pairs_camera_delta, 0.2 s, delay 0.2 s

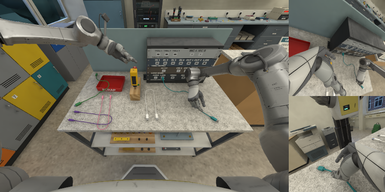R 370 72 612, 56 81 15, -66 56 -50, 17, tips 15 27 134, 17 74 135, 7 46 80, -11 44 71. L -54 -192 512, 85 52 11, 0 21 -98, 74, tips 9 10 133, 17 -112 134, 6 -47 80, -11 -43 72. Base. Head 0 48. Camera 1411, 0 -67 -75

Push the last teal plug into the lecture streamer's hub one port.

R: position x=+29 y=+23 z=-13 rotation rx=-0.1 ry=+1.2 rz=+1.2 grip=-1 thumb thumb_x=+0 thumb_y=+0 thumb_z=+0 index index_x=+0 index_y=-1 index_z=+0 middle middle_x=+0 middle_y=+0 middle_z=-1 ring ring_x=+0 ring_y=+0 ring_z=+0 | L: position x=+0 y=+0 z=+0 rotation rx=+0.0 ry=+0.0 rz=+0.0 grip=+1 thumb thumb_x=+0 thumb_y=+0 thumb_z=+0 index index_x=+0 index_y=+0 index_z=+1 middle middle_x=+0 middle_y=+0 middle_z=+0 ring ring_x=+0 ring_y=+0 ring_z=+0 | base forward=+0 left=+0 turn_left=+0.0 | head pan=+0.0 tilt=-0.2
